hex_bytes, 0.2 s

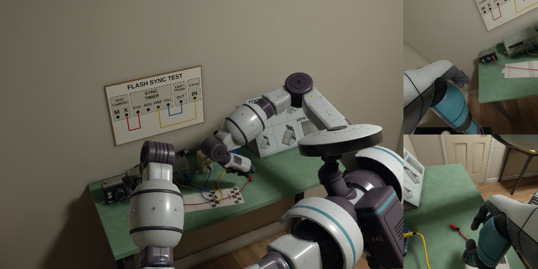R 107 1075 1484, -4 89 46, 98 12 -15, 11, tips 24 36 134, 26 81 135, 8 54 93. L -227 836 1045, 0 100 0, 72 0 -69, 119, tips 22 14 152, 30 -130 154, 6 -130 154. Base. Camera 1162, -3 50 86, 100 6 0

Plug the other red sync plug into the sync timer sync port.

82A9758D46DE813829E72800800800800800800800800800800800800800800800000800800800800800800800800800800800800
